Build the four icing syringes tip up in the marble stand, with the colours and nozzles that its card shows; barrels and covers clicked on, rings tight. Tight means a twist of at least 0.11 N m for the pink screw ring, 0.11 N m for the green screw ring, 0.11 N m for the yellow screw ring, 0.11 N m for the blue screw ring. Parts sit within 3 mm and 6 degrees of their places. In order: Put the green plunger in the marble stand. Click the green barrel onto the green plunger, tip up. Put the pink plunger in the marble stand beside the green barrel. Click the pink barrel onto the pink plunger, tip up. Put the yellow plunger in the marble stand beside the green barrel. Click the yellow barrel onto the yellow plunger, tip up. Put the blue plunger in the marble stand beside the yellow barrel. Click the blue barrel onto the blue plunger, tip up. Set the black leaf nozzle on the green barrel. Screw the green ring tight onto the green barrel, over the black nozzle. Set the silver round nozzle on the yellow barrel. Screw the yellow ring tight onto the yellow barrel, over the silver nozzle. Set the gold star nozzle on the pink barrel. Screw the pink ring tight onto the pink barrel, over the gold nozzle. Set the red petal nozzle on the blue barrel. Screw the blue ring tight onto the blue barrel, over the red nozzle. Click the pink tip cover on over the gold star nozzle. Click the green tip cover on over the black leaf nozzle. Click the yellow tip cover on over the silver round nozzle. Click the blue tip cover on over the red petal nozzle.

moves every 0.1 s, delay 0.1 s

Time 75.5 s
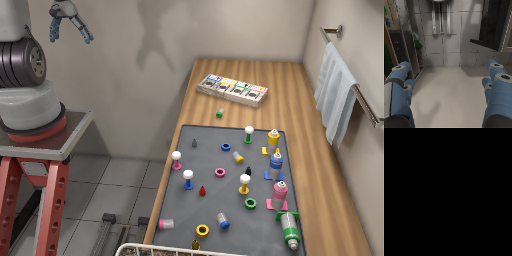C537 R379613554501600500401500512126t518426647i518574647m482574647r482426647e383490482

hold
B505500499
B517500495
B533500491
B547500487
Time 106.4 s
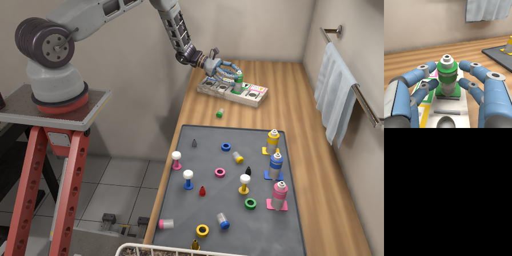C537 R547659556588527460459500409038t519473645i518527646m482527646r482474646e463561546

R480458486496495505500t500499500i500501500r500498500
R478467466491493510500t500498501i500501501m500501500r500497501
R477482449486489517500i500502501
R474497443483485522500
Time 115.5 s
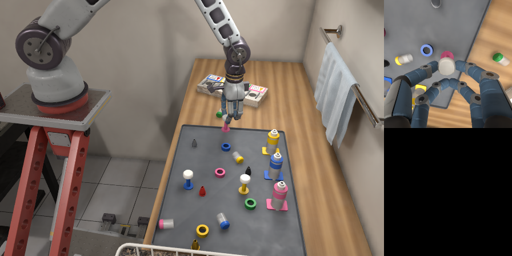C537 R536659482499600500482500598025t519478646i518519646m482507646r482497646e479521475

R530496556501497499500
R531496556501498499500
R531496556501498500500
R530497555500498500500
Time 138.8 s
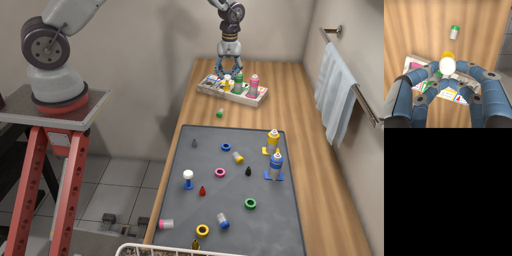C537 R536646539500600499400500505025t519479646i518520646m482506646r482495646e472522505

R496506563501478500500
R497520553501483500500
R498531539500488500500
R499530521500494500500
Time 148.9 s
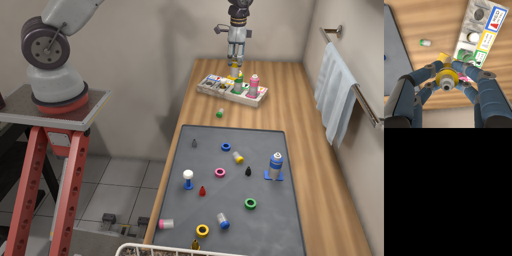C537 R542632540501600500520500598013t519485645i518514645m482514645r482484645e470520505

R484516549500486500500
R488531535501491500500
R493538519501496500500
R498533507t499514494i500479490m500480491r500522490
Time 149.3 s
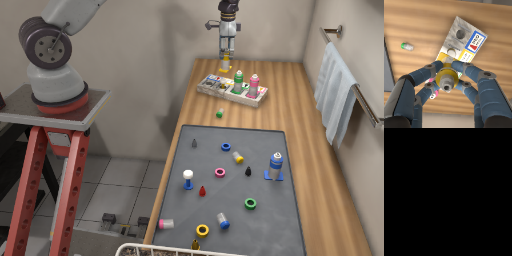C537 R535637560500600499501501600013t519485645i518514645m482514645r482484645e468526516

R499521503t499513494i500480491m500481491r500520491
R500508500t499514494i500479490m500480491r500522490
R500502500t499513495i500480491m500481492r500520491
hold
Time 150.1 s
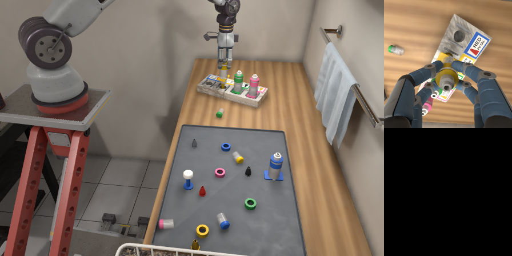C537 R535649562500600499501501600013t519485646i518514645m482514645r482484645e471532519

R500520500
R500520500
R500518500
R500516500
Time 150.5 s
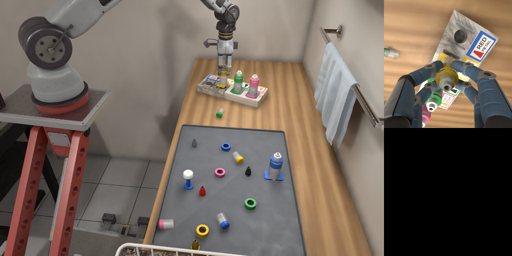C537 R535656562500600498503502600013t519485646i518514645m482514645r482484645e473537521

R500515500
R499516499t499515493i500477489m500478490r500523489
R499517499t499517492i500474487m500475488r500526487
Rt499519491i500472486m500473486r500529486
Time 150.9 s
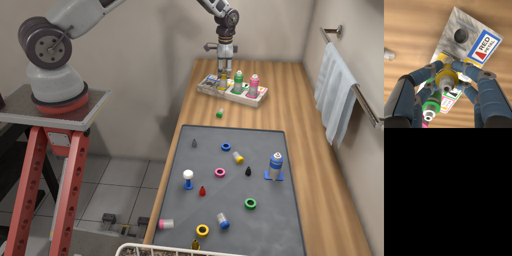C537 R535660563501600499503501600012t520485645i518513645m482514644r482484645e474539522

Rt499518491
R499508499
R499503499
R499499499
R499496499
R500496499
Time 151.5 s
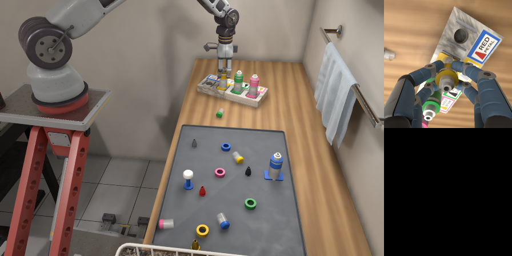C537 R535660563501600499503501600011t520486645i518513645m482514644r482484645e474539522

R500496499
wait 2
Rt499515493i500476487m500477488r500526487
Rt499503498i500491495m500491496r500511495
Rt499490501i500509500m500508501r500494500
Rt499486502i500515502m500515502r500487502
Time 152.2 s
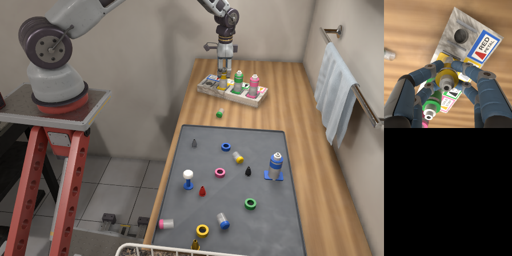C537 R535659563500600499503501600012t520486645i518514645m482514645r482484645e474539522

Rt499485502i500516502m500516502r500486502
Rt499492501m500511501r500490501
Rt499498500i500504500m500503500r500497500
R500499500
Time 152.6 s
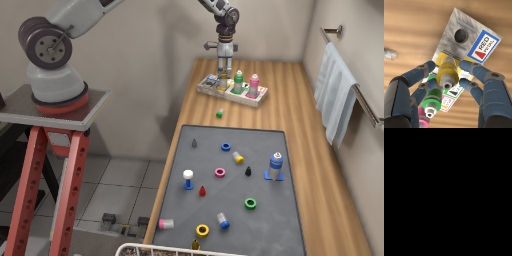C537 R535658562500600498503502600043t519470647i518529647m482530647r482471647e473538522

R500493500i500499500
R500484499
R499467496
R497454490
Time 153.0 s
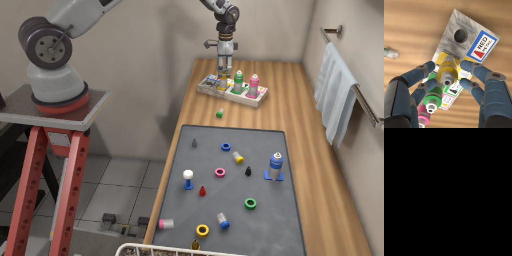C537 R535655562500600498503502600043t518471647i518529647m482530646r482470647e473536521

R493453474500501500500
R490463457500502500500
R488482444500503500500
R486499439500504500500
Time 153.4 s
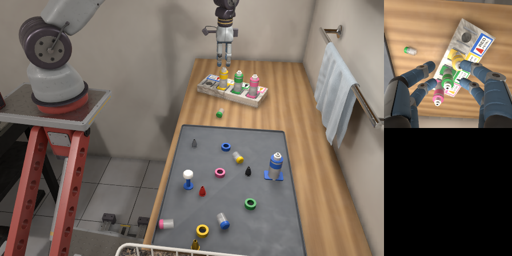C537 R532638552501600499504501600043t518471647i518529647m482530646r482470647e467521513

R485510437500504501500
R485512437500504501500
R485513437499505500500
R485513437499506500500
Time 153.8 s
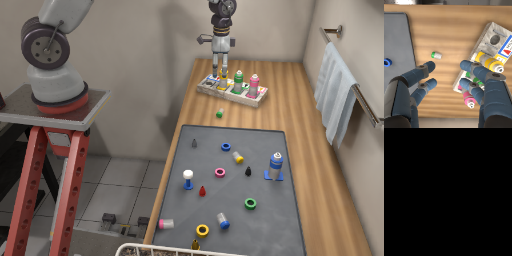C537 R526640526500600499509501600043t518471647i518529647m482529646r482470647e465512499

R485513437500505500500
R485513437500505500500
R485513437500506500500
R485513437499506501500
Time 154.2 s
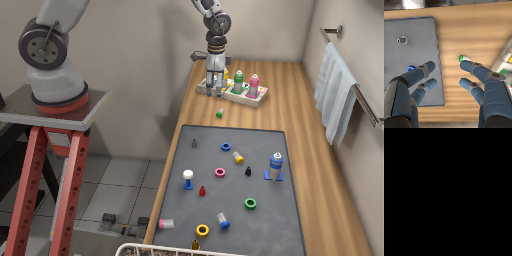C537 R520645500501600500517500599043t518471647i518529647m482529646r482470647e465508486

R485513437499506500500
R485513437500505500500
R485513437500505500500
R485513437500505500500
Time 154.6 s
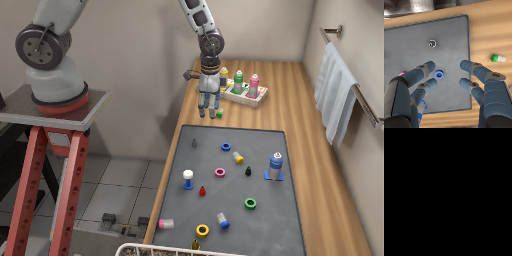C537 R514651473500600500525500597043t518471647i518529647m482529646r482470647e466507471

R485513438499505500500
R485514437499505500500
R484514437499505500500
R484513437500504500500
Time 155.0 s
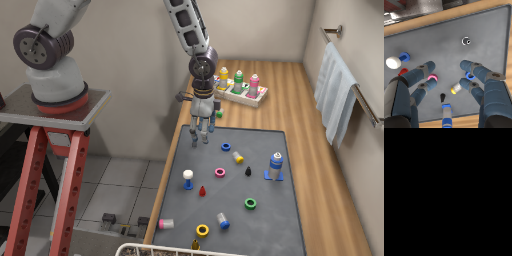C537 R508656447500600500532500595043t518471647i518529647m482529646r482470647e467509454

R486512442500503500500
R488511448499503500500
R491508463
R494505478
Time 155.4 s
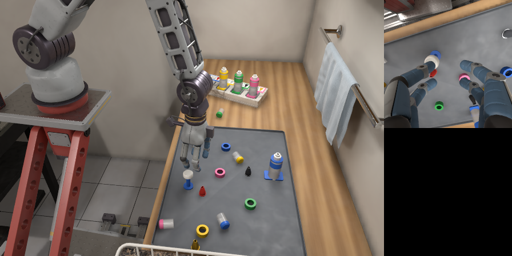C537 R502662423500600500537499593043t518471647i518529647m482529646r482470647e466513437

R498502491500501501500
hold
hold
hold
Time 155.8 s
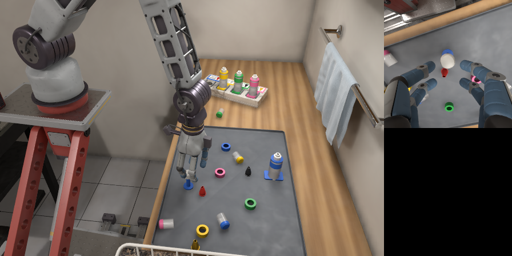C537 R501663417500600500538500592043t518471647i518529647m482529646r482470647e465515433

hold
R500507500
R500513500
R500516500499500499500
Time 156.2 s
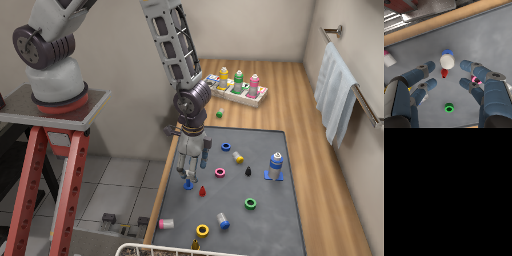C537 R501665417499600500538500592043t518471647i518529647m482529646r482470647e466515433

R500514500
R500509500
hold
hold
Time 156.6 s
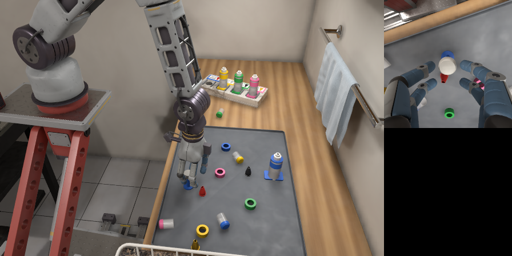C537 R501669417500600499538500592043t518471647i518529647m482529646r482470647e469519432

R500500500t500502500i500498500m500499500r500502500
Rt500505500i500495500m500495500r500505500
Rt500505500i500495500r500505500
Rt500505500i500495500m500495500r500505500
Rt500505500i500495500m500495500r500505500
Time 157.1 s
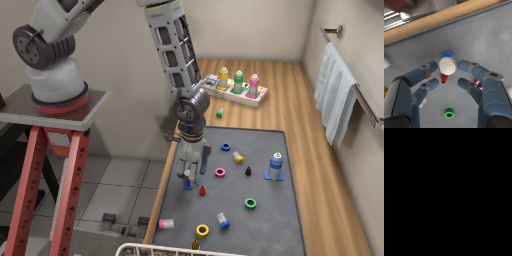C537 R501669417500600499538500592033t518475647i518525647m482525646r482475647e469519432

Rt500505500i500495500m500495500r500505500
Rt500505500i500495500m500495500r500505500
Rt501500500i500500499m500495500r500506500
Rt500499499i500500499m500495500r500506499
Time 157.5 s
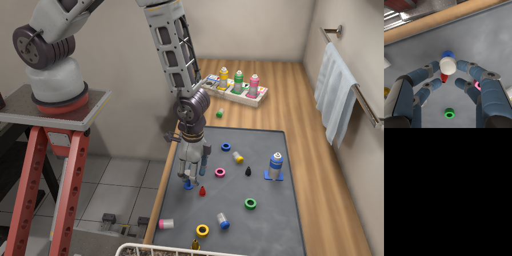C537 R501669417500600499538500592027t518479647i518522647m482520646r482480647e469519432

Rm500495500r500506500
Rm500495500r500505500
Rm500495500r500505500
Rm500495500r500505500
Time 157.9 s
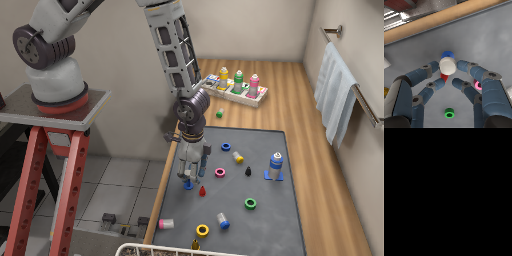C537 R501669417500600499538500592029t518478646i518523646m482514647r482487647e469519432

Rt500499500m500495500r500505500
Rm500495500r500505500
Rm500495500r500505500
Rm500495500r500504500
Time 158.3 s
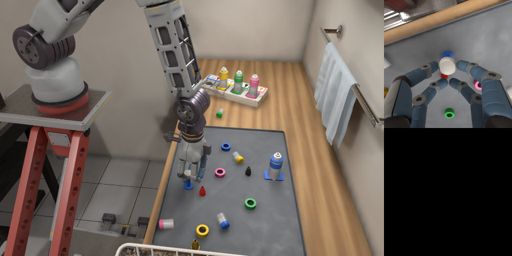C537 R501669417500600499538500592030t518477646i518523646m482508647r482493647e469519432

Rt500504499i500494498m500494497r500506497
Rt500501500i500499500m500498499r500503499
Rt500499500i500501500r500502499
R500499500t500504499i500495499m500492497r500508497
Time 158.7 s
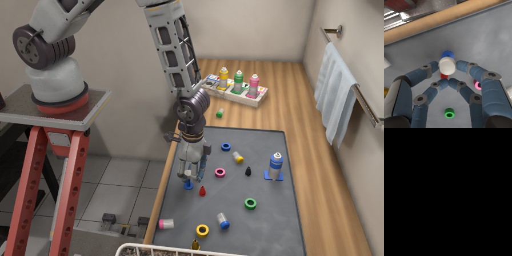C537 R501669417500600499538500592029t518477646i518522646m482507647r482494647e469519432

R500493501t500509497i500488496m500485493r500514493
R501485505500499500500t500511497i500484495m500482491r500518491
R502476520500496500500t500510497
R504471536500491500500i500485495
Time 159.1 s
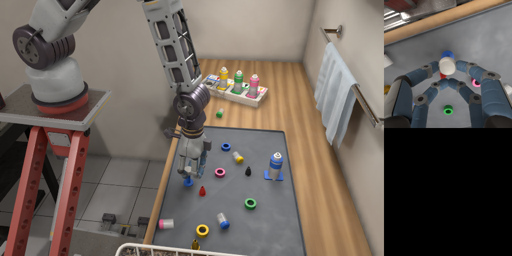C537 R501665419501600499537500593025t518479646i518520646m482506646r482495646e468517433

R506476552500485500500t500510497
R508485561501481501500
R508493566501477501500
R508495566500475500500
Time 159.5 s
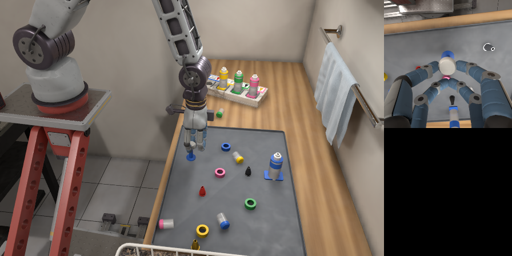C537 R503657441500600499515500599025t518479646i518520646m482506646r482495646e465509448

R507497566500473500500
R508497566501471500500
R508497566501470500500
R508497566501469500500
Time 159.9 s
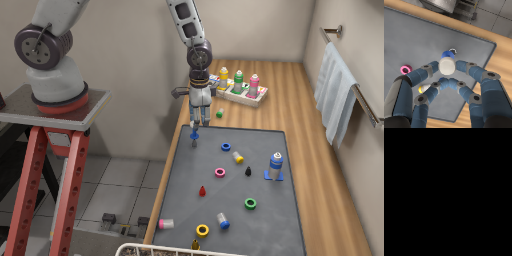C537 R506655468500600499475501597025t518479646i518520646m482506646r482495646e466507466

R507497566501468500500
R507497566501468500500
R508497566500468500500
R508497566500468500500
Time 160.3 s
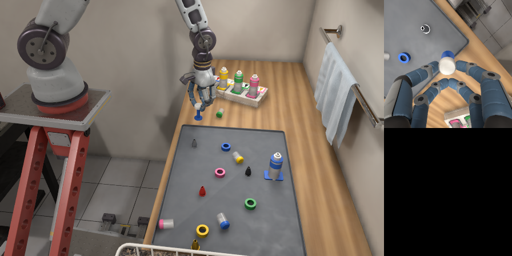C537 R509654496500600500435501576025t518479646i518520646m482506646r482495646e466508483

R508497566501468500500
R508496566501469500500
R508497566501470500500
R507497566501470500500
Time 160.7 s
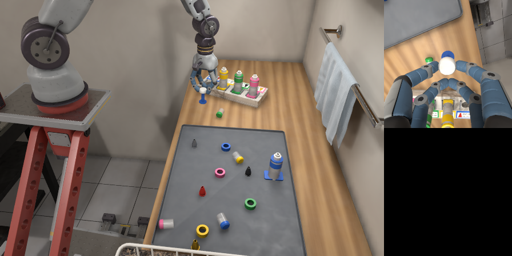C537 R513652524500600499408501539025t518479646i518520646m482506646r482495646e465512499

R507497565501472500500
R507497566501473500500
R508499566501475500500
R508501565501477500500
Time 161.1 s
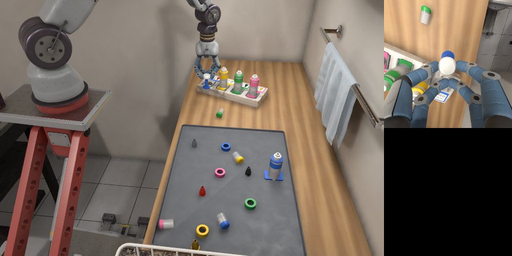C537 R516651551500600500400500499025t518479646i518520646m482506646r482495646e463518513

R507509558500481499500
R505516548500486499500
R503519530501492500500
R502515513
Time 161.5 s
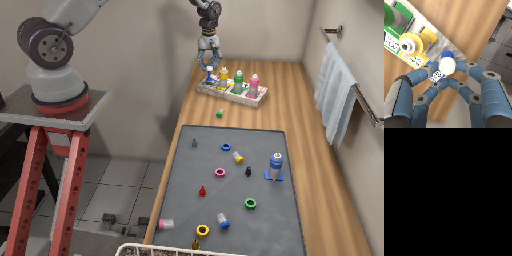C537 R518656574500600500403500474025t518479646i518520646m482506646r482495646e464530527

R501509503
hold
hold
hold
R499505499500500499500
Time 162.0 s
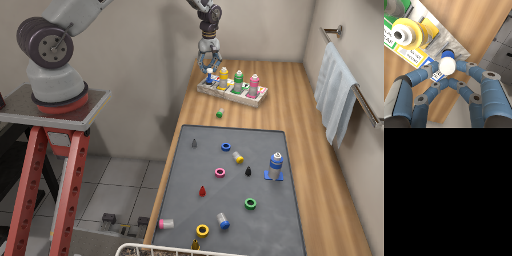C537 R518659576500600501404500473025t518479646i518520646m482506646r482495646e465534529

R498511498501500498500
R498515499
R500516500
R500515500
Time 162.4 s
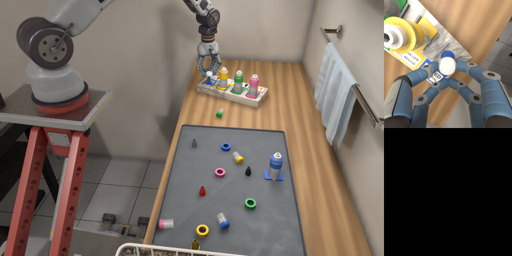C537 R518663575502600501404502473025t518479646i518520646m482506646r482495646e465535530

R500512500
R500506500
hold
hold
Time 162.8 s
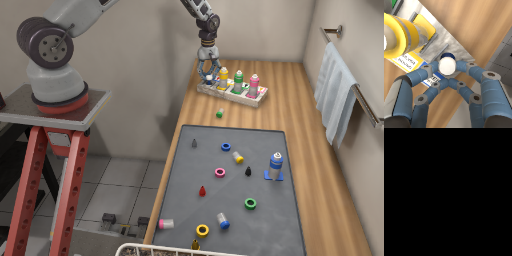C537 R518667575502600501404502473025t518479646i518520646m482506646r482495646e467538531

hold
Rt500505498i500493498m500491496r500509496
Rt500501500i500499500m500499500r500501500
Rt500499500i500501500m500501500r500499500
hold
Rt500499500i500501500m500501500r500499500
Rt500499500i500501500
Rt500495500i500505500m500505500r500496500
Rt500492500i500508500m500510499r500490499
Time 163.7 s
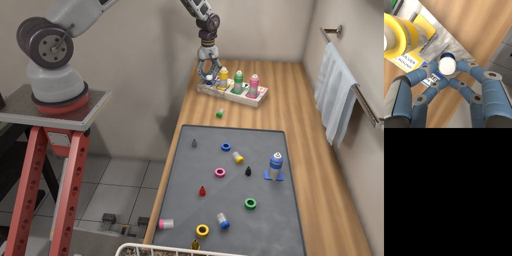C537 R518667575502600501404502473030t518476646i518522646m482508647r482493647e467538531

R500495500t500494500i500506500m500513499r500487499
R500488500t500498500m500514500r500486500
R501473498t500501500i500500501r500489500
R502458495t500502500i500498500
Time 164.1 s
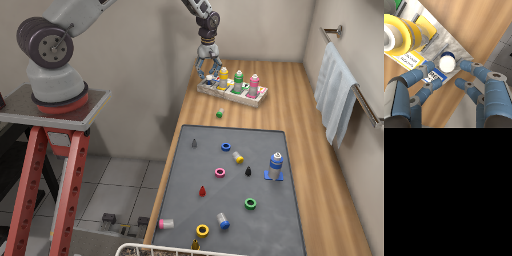C537 R518664575502600501404502473043t518470646i518529646m482522646r482479646e466537530

R506450483500505500500t500503500m500502500r500497500
R510453469499512500500t500503500i500497500
R515467454499520501500t500503500
R518483446500526501500
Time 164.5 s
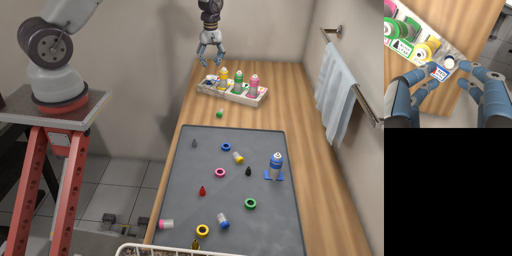C537 R521645566502600501401503484038t518473646i518527646m482525646r482475646e462524522

R520497441500531501500
R519502439500533500500
R520505439499536500500
R520506439499538500500
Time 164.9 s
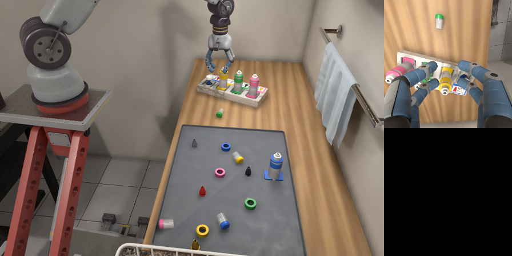C537 R529643541502600501404502529035t518474646i518526646m482525646r482475646e466518509

R520506441500539500500
R519505441500539500500
R518505443500539501500
R518506444500539501500
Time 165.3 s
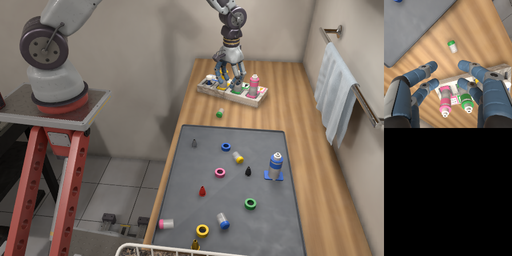C537 R537646517502600500435501576035t518474646i518526646m482525646r482475646e471518496

R518505445500540500500
R518505445499540500500
R518505444499540500500
R518506443500539500500
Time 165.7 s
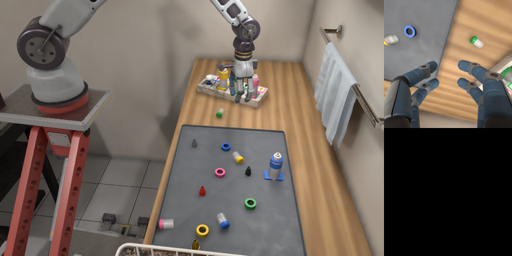C537 R545648493501600499487501599035t518474646i518526646m482525646r482475646e477520484

R518505443500539500500
R519505442500539500500
R519506440500539500500
R520506439500538500500
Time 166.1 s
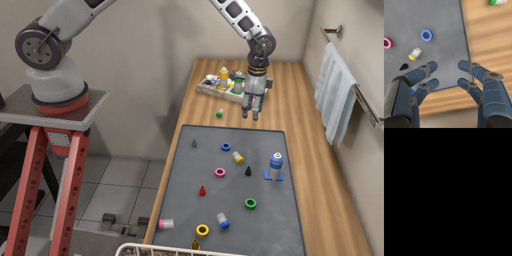C537 R553650469500600499543500590035t518474646i518526646m482525646r482475646e481525470

R520506440500536500500
R520506440500533500500
R518506443500529500500
R516505447499524500500
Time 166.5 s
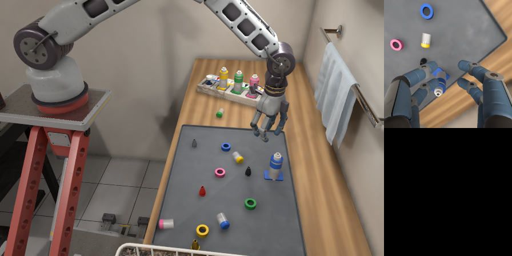C537 R561653444499600500581500558035t518474646i518526646m482525646r482475646e486533456

R512503460499517499500
R508502475500510499500
R504501489500505499500
hold
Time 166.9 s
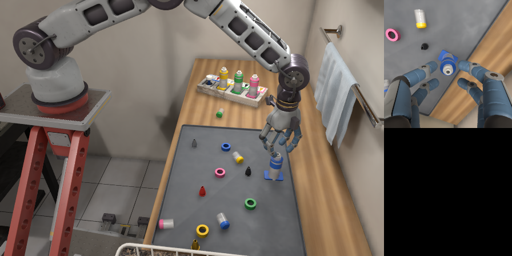C537 R566654430500600500592500539035t518474646i518526646m482525646r482475646e488541447

R500500500
hold
R500500500
R500506500
R500513500
